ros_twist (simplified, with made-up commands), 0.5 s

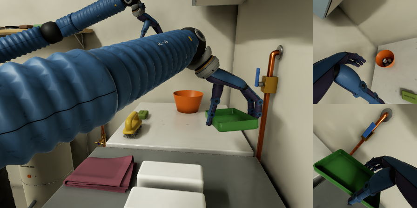R 775 -638 165, 11 -4 -99, 78 -61 11, 98, tips 15 -13 143, 23 100 143, 5 101 143, -11 101 138. L 905 -69 369, 0 0 -100, -100 0 0, 116, tips 15 27 139, 23 -111 142, 6 -111 142, -11 -112 137. Camera 295 -961 368, 56 78 -28, 81 -59 -1

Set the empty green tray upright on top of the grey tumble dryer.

right_twist: {linear: {x: -0.047, y: -0.123, z: -0.162}, angular: {x: 0.34, y: -0.07, z: -0.20}}
right_gripper: {position: 0.083}
right_thumb: {thumb_x: 0.000, thumb_y: 0.000, thumb_z: 0.000}
right_index: {index_x: 0.000, index_y: 0.000, index_z: 0.000}
right_middle: {middle_x: 0.000, middle_y: 0.000, middle_z: 0.000}
right_ring: {ring_x: 0.000, ring_y: 0.000, ring_z: 0.000}
left_twist: {linear: {x: -0.001, y: 0.000, z: 0.000}, angular: {x: 0.00, y: 0.00, z: 0.00}}
left_gripper: {position: 0.116}
left_thumb: {thumb_x: 0.000, thumb_y: 0.000, thumb_z: 0.000}
left_index: {index_x: 0.000, index_y: 0.000, index_z: 0.000}
left_middle: {middle_x: 0.000, middle_y: 0.000, middle_z: 0.000}
left_ring: {ring_x: 0.000, ring_y: 0.000, ring_z: 0.000}
